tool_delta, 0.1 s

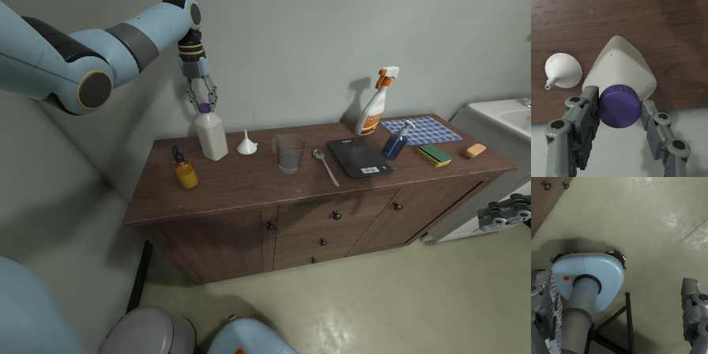R 449 308 140, -3 100 -3, 82 0 -58, 104. L -199 284 589, 0 100 0, -100 0 -1, 40. Camera 1283, 0 72 69, 100 0 0

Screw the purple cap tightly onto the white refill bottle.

R501499500500500500500 L501500507500501500491
